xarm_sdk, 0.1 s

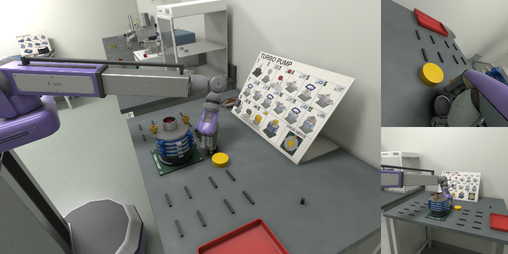R 600 -462 17, 0 0 -100, -87 -49 0, 42, tips 15 19 122, 24 76 123, 5 77 122, -8 28 68, -16 30 59. Base. Camera 234 -969 516, 41 73 -54, 83 -55 -11
arm.set_servo_cartesian([600.0, -461.7, 17.1, -180.0, -0.1, -60.4])
arm.set_gripper_position(387)
arm.move_thumb(15.3, 18.8, 121.8)
arm.move_index(23.9, 75.9, 122.9)
arm.move_middle(5.1, 76.6, 122.3)
arm.move_ring(-7.9, 28.2, 67.9)
arm.move_little(-16.1, 30.4, 58.6)
base.move(0.0, 0.0, 0.0)

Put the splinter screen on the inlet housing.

arm.set_servo_cartesian([603.5, -468.5, 52.0, -180.1, -0.1, -60.4])
arm.set_gripper_position(255)
arm.move_thumb(19.3, 58.8, 104.8)
arm.move_index(21.9, 51.9, 117.9)
arm.move_middle(5.1, 54.6, 115.3)
arm.move_ring(-8.0, 28.5, 64.6)
arm.move_little(-16.1, 30.3, 57.2)
base.move(0.1, 0.0, 0.0)
